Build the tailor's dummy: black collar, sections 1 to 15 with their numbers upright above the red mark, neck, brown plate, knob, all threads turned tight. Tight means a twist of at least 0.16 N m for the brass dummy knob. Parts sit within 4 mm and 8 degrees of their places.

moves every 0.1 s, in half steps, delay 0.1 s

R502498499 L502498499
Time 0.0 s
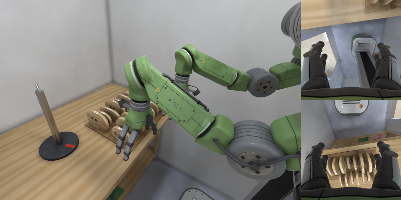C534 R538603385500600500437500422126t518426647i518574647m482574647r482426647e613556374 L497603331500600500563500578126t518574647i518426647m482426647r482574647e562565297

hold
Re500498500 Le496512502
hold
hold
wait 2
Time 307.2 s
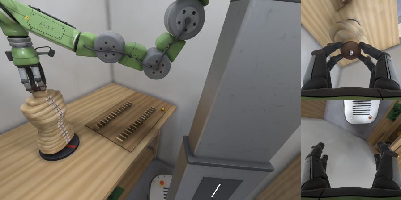C534 R614615419500600500400500505126t518426647i518574647m482574647r482426647e633567346 L394576369500600500549500413038t519526646i518472646m482471646r482528646e468534374

L502504499
hold
L502506499
L501504502
L500502504
L501502502
hold
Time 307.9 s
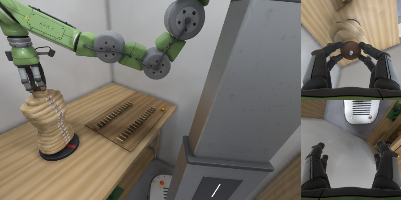C534 R614615419500600500400500505126t518426647i518574647m482574647r482426647e633567346 L394576369500600500550500413038t519527646i518472646m482471646r482528646e468534374

L501504502
hold
L503506501
L502504504
L501502506
L502502508
L503500510
L503498505
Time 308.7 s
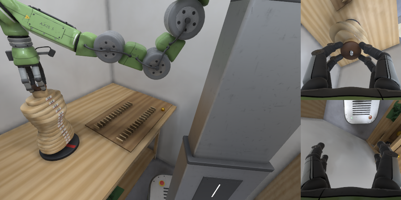C534 R614615419500600500400500505126t518426647i518574647m482574647r482426647e633567346 L394576370500600500550500413038t519527646i518473646m482472646r482529646e468534375

L502500504
L504502503
L504504503
hold
L502506504
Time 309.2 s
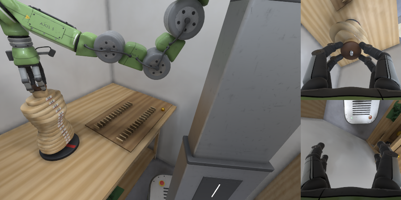C534 R614615419500600500400500505126t518426647i518574647m482574647r482426647e633567346 L394576370500600500550500413038t519527646i518473646m482472646r482529646e468534375

L503504505
L506500506
L505502504
L504504503
L504504503
L504506503
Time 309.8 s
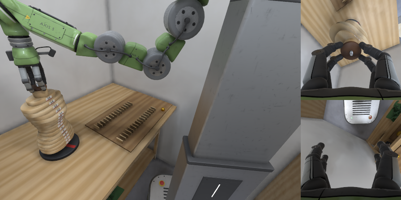C534 R614615419500600500400500505126t518426647i518574647m482574647r482426647e633567346 L394576370500600500550500413038t519527646i518473646m482472646r482529646e468534375

hold
L505502504
hold
L504504503
L503504501
hold
L503506501
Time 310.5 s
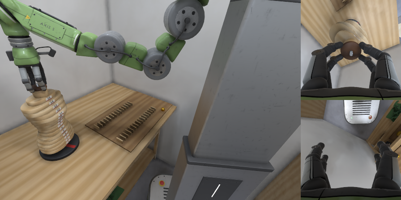C534 R614615419500600500400500505126t518426647i518574647m482574647r482426647e633567346 L394576370500600500550500413038t519527646i518473646m482472646r482529646e468534375

L504504503
L506502503
L507502505
L510500506t499492498i501510497m501513496r501487497
L508498502i501510497m501513496r501487497
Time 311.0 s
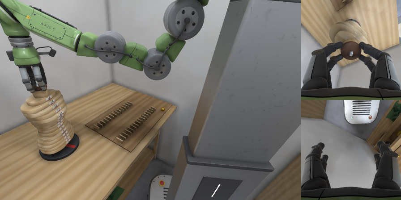C534 R614615419500600500400500505126t518426647i518574647m482574647r482426647e633567346 L394576370500600500550500413038t519527646i518473646m482472646r482529646e469534375

L503500501i501510497m501513496r501487497
L503502501i501510498m501513497r501487497
Li501510498m501513497r501487497
L503504501
L503506501i501511498m501513497r501487497
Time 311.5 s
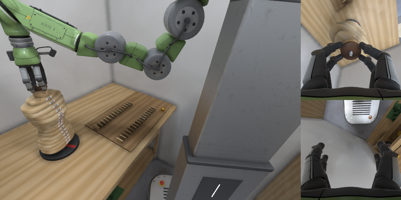C534 R614615419500600500400500505126t518426647i518574647m482574647r482426647e633567346 L394576370500600500550500413038t519527646i518473646m482472646r482529646e469534375

L505506502i501511498m501513497r501487497
L506504503i501511498m501513497r501487497
Lt499493498i501511497m501514496r501487497
Li501511497m501514496r501487497
Li501511497m501513496r501487497
Li501510498m501513497r501487497
L503498501t500494499i501508499m501511498r501490498
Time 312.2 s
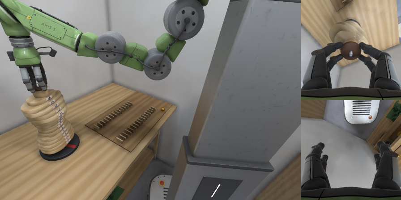C534 R614615419500600500400500505126t518426647i518574647m482574647r482426647e633567346 L395576370500600500550500413038t518527646i518473646m482471646r482529646e469534375

Lt500498499i500503499m500504499r500496499
Lt500501500i500500499m500499500r500501500
Lt500501500i500499500r500501500
Lt500502500i500499500m500499500r500501500
Lt500502500i500498500m500498500r500502500
Lt500503500i500496500m500497500r500503500
Li500497500m500497500r500503500
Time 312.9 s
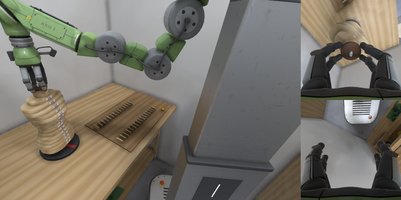C534 R614615419500600500400500505126t518426647i518574647m482574647r482426647e633567346 L395576370500600500550500413045t519530646i518470646m482468646r482532646e469534375

Lt500502500i500497500m500499500r500501500
Lt500502500m500499500
hold
L503492501
L505486502t500501501r500500501
L509472504500502500500i500499501
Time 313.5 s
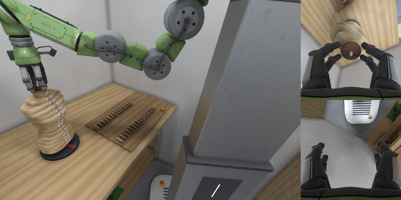C534 R614615419500600500400500505126t518426647i518574647m482574647r482426647e633567346 L395574370500600500549500413051t519534647i518467646m482466646r482534647e469533375

L513460511500508500500
L520460528500518500500
L530468545500528500500
L533482568500540500500
L533494589500550500500
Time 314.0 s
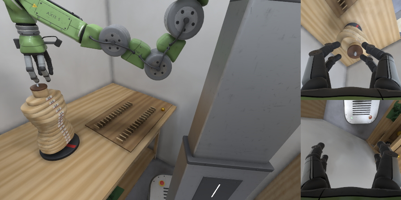C534 R614615419500600500400500505126t518426647i518574647m482574647r482426647e633567346 L401566382499600500525500403052t519534647i518466647m482466646r482534647e474529379

L528502604499552498500
L522508611501552497500
Re500498500 L524512617502550499500e506518549
L530514621500548500500e511518549
L539516620500544500500e518512549
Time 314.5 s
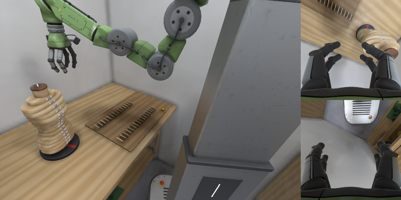C534 R614615420500600500400500505126t518426647i518574647m482574647r482426647e633567346 L407569411500600499483499402052t519534647i518466647m482466646r482534647e477532392

L546518616502540499500
L551520613502536499500
L556522610502532499500
L562522608503530501500
L568526602502528499500
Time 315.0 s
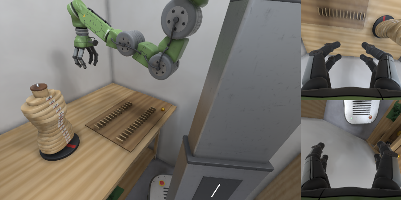C534 R614615420500600500400500505126t518426647i518574647m482574647r482426647e633567346 L422576445500600500449500414052t519534647i518466647m482466646r482534647e484536405

L574528596500528500500
L578528592500526500500
L585530588502526499500e539510529
Re500506500 L589532583502524499500e541506525
L596534575502524499500e544516521
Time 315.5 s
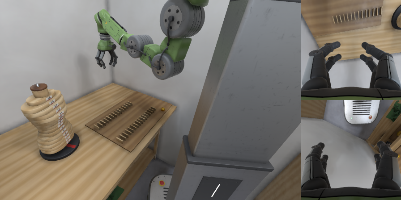C534 R614615420500600500400500505126t518426647i518574647m482574647r482426647e633567346 L442584468500600499431499428052t519534647i518466647m482466646r482534647e494540414

Re500504500 L600536570502524499500e543528520
L605538561502524499500
L607542553502524499500
L609544540502524499500
L612548529502522499500
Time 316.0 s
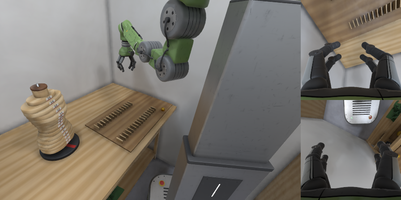C534 R614615420500600500400500505126t518426647i518574647m482574647r482426647e633567347 L470595484500600499416499445052t519534647i518466647m482466646r482534647e506548418

L612550520502522499500
L612552513500522500500
L611556503500524500500
L607562491501524497500
L603566480501522497500
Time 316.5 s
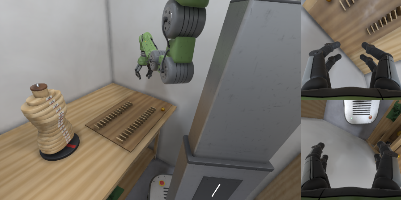C534 R614615420500600500400500505126t518426647i518574647m482574647r482426647e633567347 L500611487499600500407499464052t519534647i518466647m482466646r482534647e519557413

L600570470501524497500
L591574459500524500500
L584576449500522500500
L574578436501522497500
L564580426501522497500
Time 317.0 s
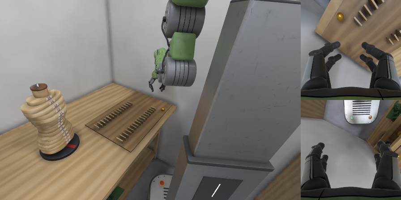C534 R614615420500600500400500505126t518426647i518574647m482574647r482426647e633567347 L526633474500600500401500488052t519534647i518466647m482466646r482534647e527567399

L554574429500520500500
L545566436500518500500
L533548452501512497500
L522532470499508498500
L510516485
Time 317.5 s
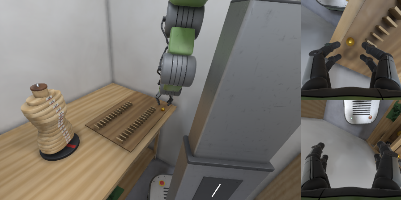C534 R614615420500600500400500505126t518426647i518574647m482574647r482426647e633567347 L536647461500600500400500500052t519534647i518466647m482466646r482534647e528573386

hold
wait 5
L499500498
hold
hold
hold
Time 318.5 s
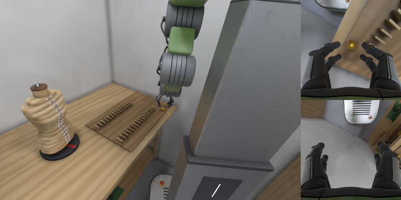C534 R614615420500600500400500505126t518426647i518574647m482574647r482426647e633567347 L536647461500600499400500500052t519534647i518466647m482466646r482534647e528573385

L498502496t500494500i500506500m500505501r500494500
L498508496t500489500i500511500m500510501r500489500
L498516496502502499500t500488500i500513500m500512501r500488500
L496522497t500497499i500504499m500504499r500496499
L496528497t500493498i500510497m500510497r500490497
L499530498t500499500i500502500m500502500r500498500
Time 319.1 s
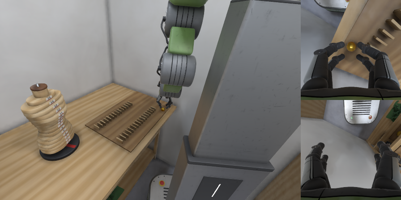C534 R614615420500600500400500505126t518426647i518574647m482574647r482426647e633567347 L535652460500600500400500501027t519522646i518478646m482478646r482521646e528575385

L499528498t500496499i500506499m500506499r500495499
L499524498t500500501i500499501m500500501r500501501
L500516500t500498499i500503499m500503499r500497499
L502508499t500501501i500498501m500499501r500502501
hold
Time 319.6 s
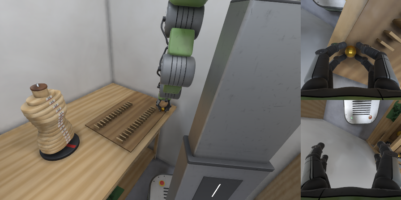C534 R614615420500600500400500505126t518426647i518574647m482574647r482426647e633567347 L535658460500600500400500501021t519519646i518482646m482482646r482518646e528576386

Lm500498501
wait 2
Lt500495500i500505500m500505500r500495500
hold
Lt500494500i500505500m500506500r500495500
Lt500495500i500505500m500506500r500495500
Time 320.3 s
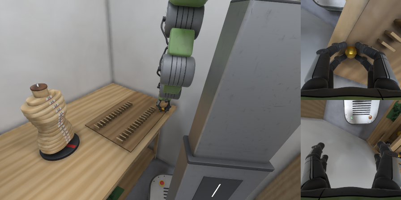C534 R614615420500600500400500505126t518426647i518574647m482574647r482426647e633567347 L535658460500600500400500501015t519516647i518484647m482484647r482516647e528576386

Lt500495500i500505500m500506500r500495500
Lt500495500i500505500m500501500r500495500
L499500498t500495500i500505500r500499500
Lt500494500i500505500
Lt500498499i500502499m500504499r500497499
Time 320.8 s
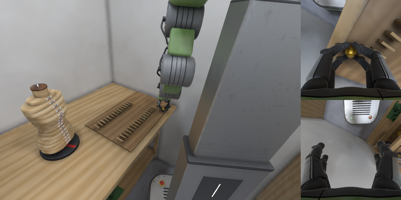C534 R614615420500600500400500505126t518426647i518574647m482574647r482426647e633567347 L535658460500600500400500501002t519508647i518490647m482487647r482512647e528576386

Lt500494496i500509495m500512495r500488495
Lt499489494i500517491m500520491r500480491
Lt499491495i500515493m500517492r500483492
L500496500
L500492500t500491496
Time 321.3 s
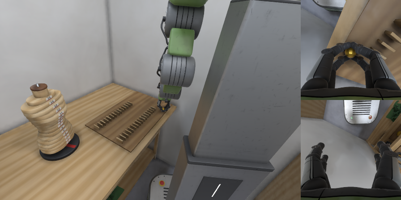C534 R614615420500600500400500505126t518426647i518574647m482574647r482426647e633567347 L535658460500600500400500501000t519505645i518494645m482493645r482507645e528576386

L498480501501498502500
L496464502
L491446512500492500500
Re500498500 L476432527500484500500t499492496i500514493m500516493r500484493e499486519
L457422547500472500500t499490495i500517491m500518491r500482491e498482538
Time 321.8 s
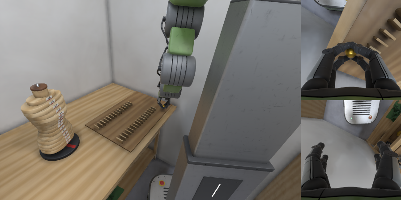C534 R614615420500600500400500505126t518426647i518574647m482574647r482426647e633567347 L533647463500600501400500494000t520503645i518496645m482493645r482507645e528573387

L440416565500462500500t499489494i500519490m500520490r500479490
L422418573498454501500r500479489
L408420569498452501500
L397422557500450500500t499489494
L386424542501450502500
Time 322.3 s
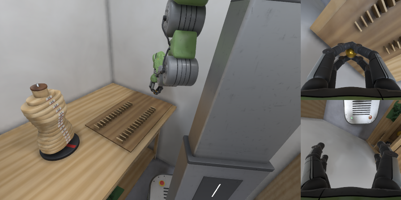C534 R614615420500600500400500505126t518426647i518574647m482574647r482426647e633567346 L511625481500600500411500454000t520502644i518497645m482495645r482506645e523564404

L379428526501450502500
L376430511501452502500
L375436496500454500500
L373440485501454502500m500518490
L373444472499454503500t498491495i500516491m500515492r500482491
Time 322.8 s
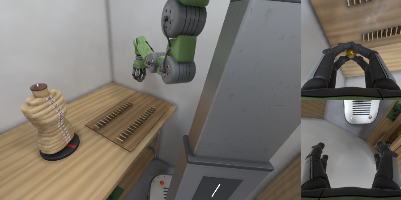C534 R614615420500600500400500505126t518426647i518574647m482574647r482426647e633567346 L476608483500600500441500420000t520502644i518496645m482495645r482506645e510553414

L378444460499454503500t498490494i500518490m500517491r500480490
L381446447501454502500t498489494m500518490r500479489
L385448433501454502500
L391450423498454501500
L399450416498454501500e454472479
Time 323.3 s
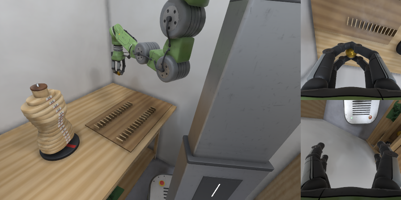C534 R614615420500600500400500505126t518426647i518574647m482574647r482426647e633567346 L447595470500600500476500403000t520502644i518497645m482495645r482506645e496544412

L407452410501452502500e458478473
L412454402499452503500
L417454395498450501500e461476467
L425454388498446501500e460482465
L432454385498442501500e464484460
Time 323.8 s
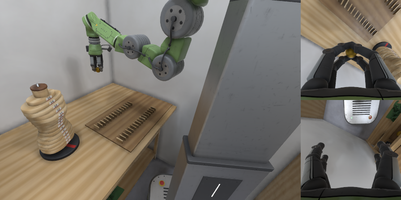C534 R614615420500600500400500505126t518426647i518574647m482574647r482426647e633567346 L422583444500600500522500403000t520502644i518497645m482495645r482506645e485537403

L439456381498440501500e470478457
Re501506502 L449458382500438500500e473480455
L460462385501436502500e476482456
L468464392498436501500e480484459
L474466400498436501500e481482462
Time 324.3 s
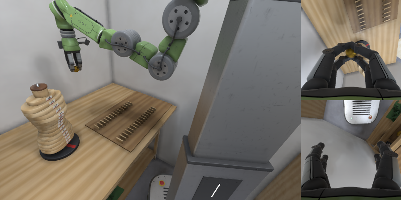C534 R614615420500600500400500505126t518426647i518574647m482574647r482426647e633567346 L407572412500600500573500431000t520502644i518497645m482495645r482506645e478532391

L481472408498436501500
L487476414498436501500e489488467
L492478420498436501500e490492469
Re500502500 L493482426500438500500e493490470
L490484432500438500500e487488473
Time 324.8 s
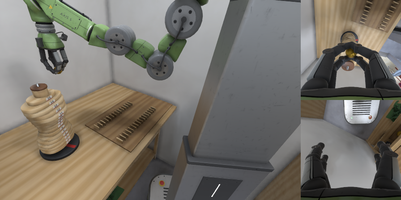C534 R614615420500600500400500505126t518426647i518574647m482574647r482426647e633567346 L403566388500600500599500485000t520502644i518497645m482495645r482506645e475528382

L484488438498436501500
L475492443498438501500
L469498448500444500500e468494479
L471504459500454500500
L478510473498468501500
